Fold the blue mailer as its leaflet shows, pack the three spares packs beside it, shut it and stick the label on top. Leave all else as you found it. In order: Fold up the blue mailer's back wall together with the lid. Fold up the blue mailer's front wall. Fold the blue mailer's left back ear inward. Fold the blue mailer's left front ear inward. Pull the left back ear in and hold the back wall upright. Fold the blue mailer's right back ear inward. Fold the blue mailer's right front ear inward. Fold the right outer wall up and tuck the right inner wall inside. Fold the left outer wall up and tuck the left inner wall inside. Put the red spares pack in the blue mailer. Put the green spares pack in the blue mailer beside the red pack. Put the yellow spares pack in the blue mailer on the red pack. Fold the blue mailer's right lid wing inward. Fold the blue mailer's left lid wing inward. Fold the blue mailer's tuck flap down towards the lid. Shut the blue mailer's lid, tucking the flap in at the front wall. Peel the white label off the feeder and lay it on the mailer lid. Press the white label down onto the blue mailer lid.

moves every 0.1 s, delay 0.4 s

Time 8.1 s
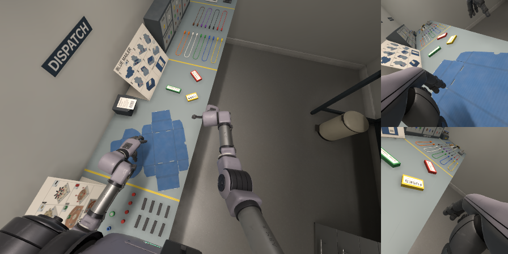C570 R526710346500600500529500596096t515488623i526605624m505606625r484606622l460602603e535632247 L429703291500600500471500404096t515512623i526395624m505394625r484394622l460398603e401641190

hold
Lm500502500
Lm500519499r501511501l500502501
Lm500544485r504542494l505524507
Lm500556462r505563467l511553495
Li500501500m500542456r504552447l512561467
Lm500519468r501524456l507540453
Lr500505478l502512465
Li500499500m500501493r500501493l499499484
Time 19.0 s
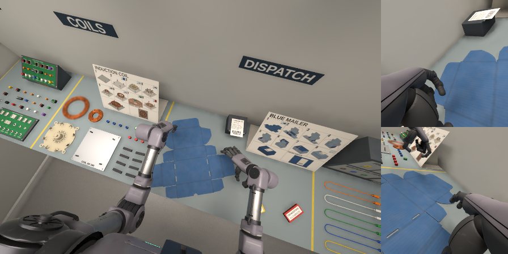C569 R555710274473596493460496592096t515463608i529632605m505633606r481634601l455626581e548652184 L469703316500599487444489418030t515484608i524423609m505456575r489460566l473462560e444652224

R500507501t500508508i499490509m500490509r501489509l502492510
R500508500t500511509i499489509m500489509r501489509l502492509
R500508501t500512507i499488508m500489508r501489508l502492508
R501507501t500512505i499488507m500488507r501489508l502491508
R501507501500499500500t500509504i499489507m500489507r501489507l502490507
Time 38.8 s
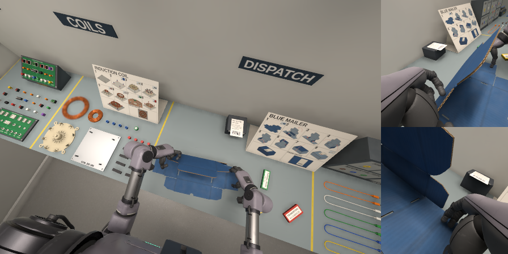C568 R562727259474597503492495600063t515508625i524586625m505585625r486586622l464586609e547649167 L478691282521587455426483435029t516484608i524423610m505456575r489460566l473462560e439652214

Rt502508499r500498502 L466508520
R495513493498500503500t501506499i500502500m500503500r500500502l500502500 L459505500501499500500
R495502493498497502500t501502500i501505500m500506500r500505502 L463505482504498498500
R493489494498494502500t500494501i501509501m500509501r499510502l499505498 L477505470507498496500
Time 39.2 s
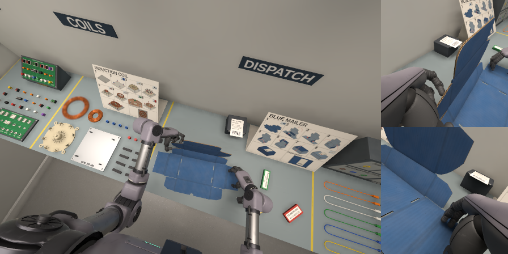C568 R562727259474597503493495600063t516508625i524586625m505585625r486586621l464586609e547649167 L477692304518583447429474434029t516484608i524423610m505456575r489460566l473462560e437652235

R493485497499489500500t499485500i501510500m500510500r499512500l498508497 L494508458510497493500
R496486501501484498500t498484500i501509500m500511500r499512499l498510496 L509509452513496491500
R496490501501482498500t498484499i501507500m500511500r499511498 L515511449514495490500
R495491500501482498500t499487497i501511498m500511499r499510497l498511494 L515512450514495490500
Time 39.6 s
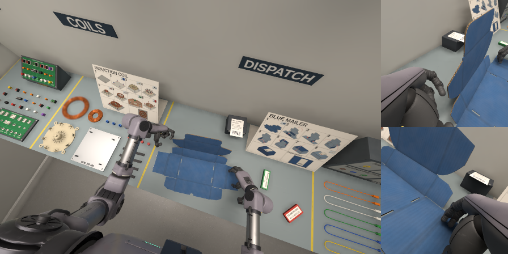C568 R561727258474596502490495599063t517511624i524589625m505589625r485589623l463589609e548649166 L464694301520585451430478432029t516484608i524423610m505456575r489460566l473462560e418651228

R495491501501482497500t500491497i501508497m500508498r499507498l498507496 L515514450514495491500
R496492501501482497500 L517517452513496492500
R495492501501482497500 L518522455512497493500
R495492502502482498500i500505498m500501500l500502499 L519526457510497493500
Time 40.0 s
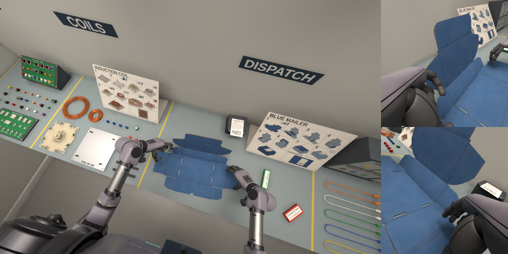C569 R559720256476597497468495595096t515491624i526602626m505603625r484604622l461598605e550648166 L468697281533589469432500426029t516484608i524423610m505456575r489460566l473462560e416645197

R495493503502482498500 L518527459509497493500
R495493504502482497500i500504498 L519528459509497493500
R494493505501482497500t500496498i501507497m500504498r500504497l499503497 L519529458509497494500
R494494506501483497500t500493496i501507496m500507496r499507495l499504497 L517527462509498495500
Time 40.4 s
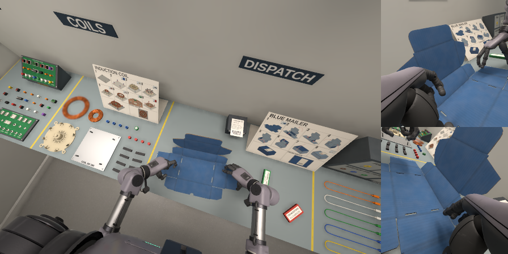C568 R557717258483598493443495582096t515485622i526605625m505609623r484609620l460604602e552650172 L476705263545589488438521424029t516484608i524423610m505456575r489460566l473462560e425637176

R494495508501482497500t500489495i501512492m500510493r499510493l498508493 L511517476506499497500
R493495509502482497500t500489494i501511492m500510492r499510493l497512490
R493495510502482497500t500490493i501513489m500510492r499510492
R493496509501482497500t500490492i501510491m500510492r499510492l497511489
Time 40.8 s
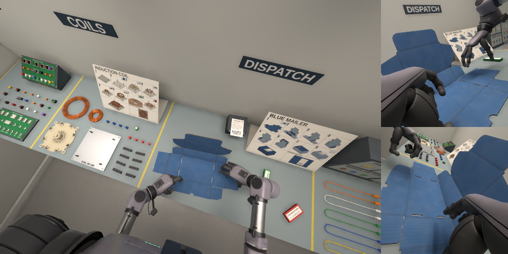C568 R555714260489599492423496564096t515483621i526609623m505612623r483611619l460605601e550652179 L484717246553585502445536425029t516484608i524423610m505456575r489460566l473462560e429632169

R493496510501482497500t500488491i501511490m500510492r499508493l498510488
R494496510501483497500m500508493r499508493
R494496511501482497500t500495495l499504495
R494497510501483497500i500502498l499502497
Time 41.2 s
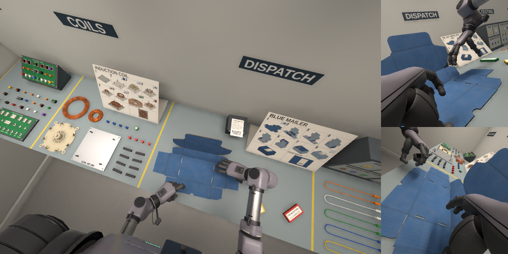C568 R552712264496600493407499538096t515473616i528625611m505626612r482625609l457618591e545653189 L486720242554584506446540426029t516484608i524423610m505456575r489460566l473462560e429632169

R496498506501490498500
hold
hold
R500500500
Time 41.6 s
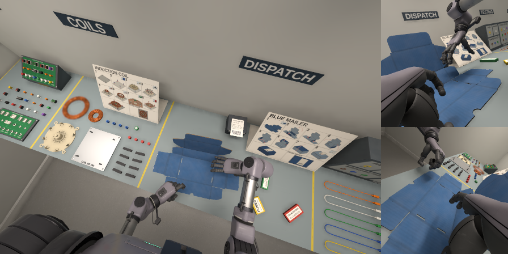C568 R550710268501600494401502515096t515463608i529632605m505633606r481633602l455624583e540653200 L486720242554584505446540426029t516484608i524423610m505456575r489460566l473462560e429632169

hold
hold
L501500500
L502501500
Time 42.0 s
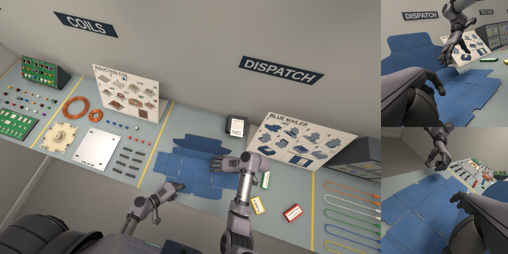C569 R549709267503600495401503510096t515462606i529632604m505634605r481633602l455624583e539652199 L486719241555584505445540427029t516484608i524423610m505456575r489460566l473462560e429632168

hold
hold
hold
R502500510 L500502500
R504501521 L500505500
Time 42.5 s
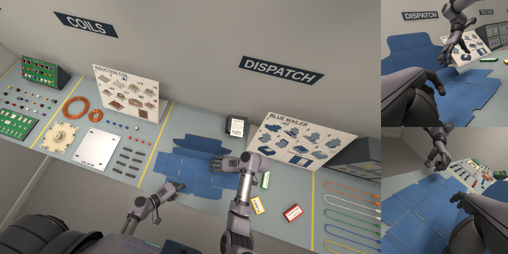C568 R549710269503600495401503510096t515462606i529632604m505634605r481633602l455624583e539652200 L487720242554584505445540427029t516484608i524423610m505456575r489460566l473462560e430632169

R506500527 L499507501
R505500525 L499507501
R505500524 L499507500
R505500523 L500507502
R503500515 L501509505
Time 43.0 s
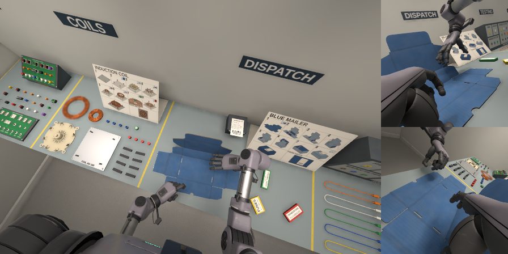C569 R550709273503600495401503511096t515462606i529632604m505634605r481633602l455624583e541651206 L487720241555584505445540427029t516484608i524423610m505456575r489460566l473462560e429633169

R501500505 L502509509
L503506512
R500501497 L503502513
R497508483 L502500508
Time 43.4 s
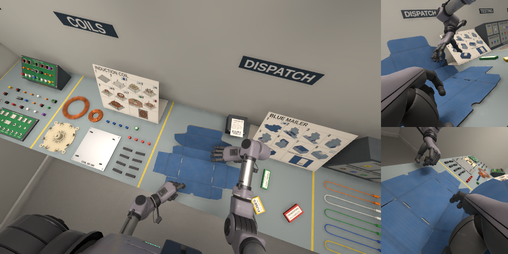C569 R552709283503600495401503511096t515462606i529632604m505634605r481633602l455624583e544649215 L486724242555584505445540427029t516484608i524423610m505456575r489460566l473462560e428635172

R493518468
R490526464
R490530471
R490533479
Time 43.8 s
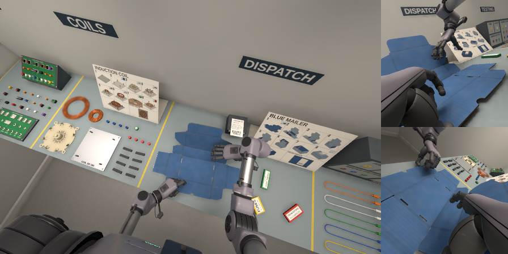C568 R552710284503600495401503510096t515462606i529632604m505634605r481633602l455624583e544650213 L488726248555584505445540427029t516484608i524423610m505456575r489460566l473462560e430638176

R492532485500500499500
R495527493500500498500
R498521499500500497500
R500517502500500496500
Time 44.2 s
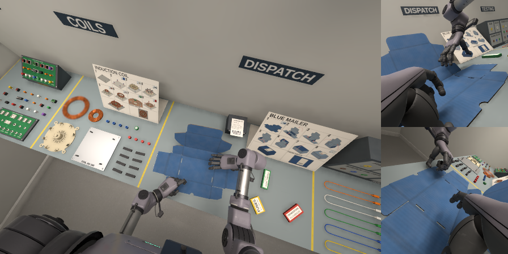C569 R548721269503600495401503511096t515462606i529632604m505634605r481633602l455624583e540652202 L487726247555584505445540427029t516484608i524423610m505456575r489460566l473462560e429637175

R500516502500500496500
R499514501m500496505
Rm500494507
Ri500497503m500493508r500498502 L497500501
